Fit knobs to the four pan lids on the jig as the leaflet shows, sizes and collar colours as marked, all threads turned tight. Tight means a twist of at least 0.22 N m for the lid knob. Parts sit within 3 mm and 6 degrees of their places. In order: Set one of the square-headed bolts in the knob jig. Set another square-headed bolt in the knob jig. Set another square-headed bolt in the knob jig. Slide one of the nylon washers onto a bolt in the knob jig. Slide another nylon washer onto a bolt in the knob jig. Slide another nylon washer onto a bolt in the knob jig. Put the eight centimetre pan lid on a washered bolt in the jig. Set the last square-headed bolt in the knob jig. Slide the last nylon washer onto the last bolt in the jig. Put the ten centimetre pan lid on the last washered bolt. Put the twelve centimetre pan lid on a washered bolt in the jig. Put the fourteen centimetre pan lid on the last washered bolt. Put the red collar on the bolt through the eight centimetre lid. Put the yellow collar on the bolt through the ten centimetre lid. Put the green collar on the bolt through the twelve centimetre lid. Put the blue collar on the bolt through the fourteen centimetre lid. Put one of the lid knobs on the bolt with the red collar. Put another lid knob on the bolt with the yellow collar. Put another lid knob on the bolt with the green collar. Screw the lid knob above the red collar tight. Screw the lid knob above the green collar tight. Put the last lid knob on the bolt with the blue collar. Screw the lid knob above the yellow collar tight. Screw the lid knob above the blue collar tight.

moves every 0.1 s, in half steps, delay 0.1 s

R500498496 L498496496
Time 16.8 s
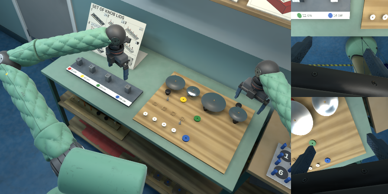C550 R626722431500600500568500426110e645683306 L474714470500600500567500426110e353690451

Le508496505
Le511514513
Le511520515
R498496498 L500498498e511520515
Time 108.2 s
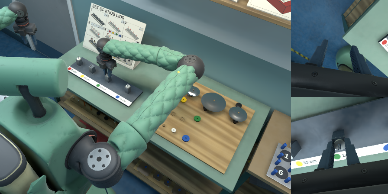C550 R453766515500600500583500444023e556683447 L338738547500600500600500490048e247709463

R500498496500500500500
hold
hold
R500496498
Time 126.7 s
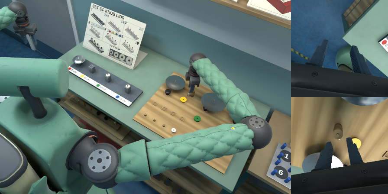C550 R574765491500600500501500400030e603685370 L338738548500600500600500490048e247709463

R500506498
R500516498
R500526498
R502530498e499512512
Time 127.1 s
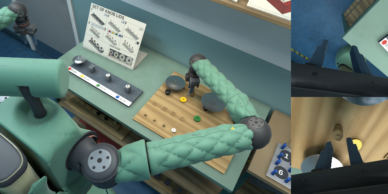C550 R574767491500600500501500400030e603686370 L338738547500600500600500490048e247709463

R500532498e499514514
R500530498e499516514
R498522496e499514512
R500512498e497506514
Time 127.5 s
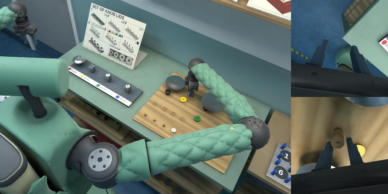C550 R575775491500600500501500400030e604688371 L338738548500600500600500490048e247708463

R500502498e497504514
hold
hold
R500500496500500500470
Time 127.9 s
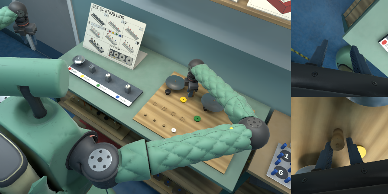C550 R574775491501600500501500400030e603689371 L338738548500600500600500490048e247709463

R500498498
hold
hold
hold
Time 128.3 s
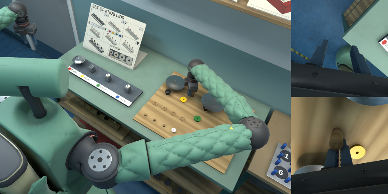C550 R574776491500600500501500400004e603689371 L338738547500600500600500490048e247709463

hold
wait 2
R502486498
R502472498
R502456498
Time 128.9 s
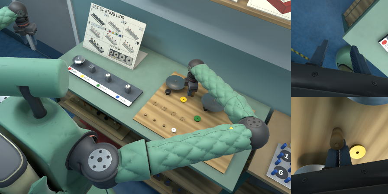C550 R574775491500600500501500400004e603689371 L338738548500600500600500490048e247709463

R502446496
R502442496e498480500
R500440498e496474506
R490438499500496500500e496476506
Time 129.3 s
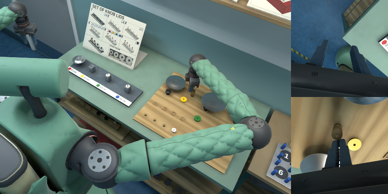C550 R574765491500600500501500400004e603685370 L338738547500600500600500490048e247709463

R476440500500492502500e495478510
R450444502500488500500e492478521
R421448506500486500500e487474537
R401462508500484500500e484478549
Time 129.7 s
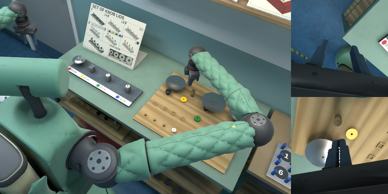C550 R569753491500600500506500400004e603679370 L338738548500600500600500490048e247709463

R393474507500484500500
R393484507500482500500
R393490507500482502500
R389494509500484502500e476490568
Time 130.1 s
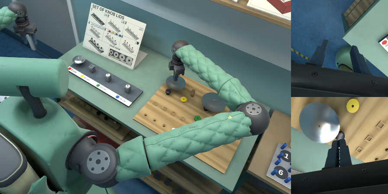C550 R547747493501600500518500402004e599675379 L338738548500600500600500490048e247709463

R393498509500484502500e472488572
R391496511500482500500e470490574
R391498513500484500500e465500581
R390498519500484500500e461498585
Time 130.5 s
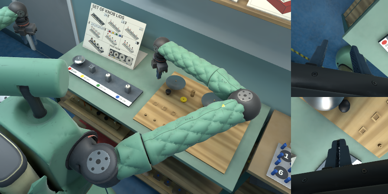C550 R524747496500600500531500405004e594672392 L338738548500600500600500490048e247709463

R396498524500484502500e457498585
R393496528502482502500e451498588
R397496530502482500500e447500588
R397496532500484500500e441502592
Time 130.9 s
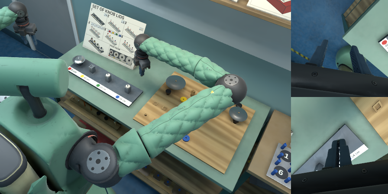C550 R500747501500600500542500409004e585671409 L338738548500600500600500490048e247709463

R395498538500484500500e434504593
R400498540502484502500e433506587
R402498540502482502500
R402498542500482500500
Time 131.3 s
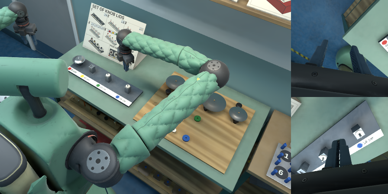C550 R478747510500600500553500415004e572670427 L338738548500600500600500490048e247709463

R400498544500484500500
R400496544502484500500e413506579
R400498542502482500500e412508575
R400500542502482500500e410512571
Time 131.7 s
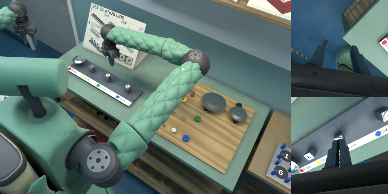C550 R457747519500600500563500423004e556671444 L338738548500600500600500490048e247709463

R402502542502484500500e410520567
R411504539502484502500e415522559
R423508534500484502500
R442514525500486500500
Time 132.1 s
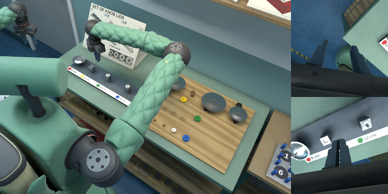C550 R436748529500600500573500431004e539673456 L338738548500600500600500490048e247709463

R459518517502490500500
R479522506
R494526500
R502524496
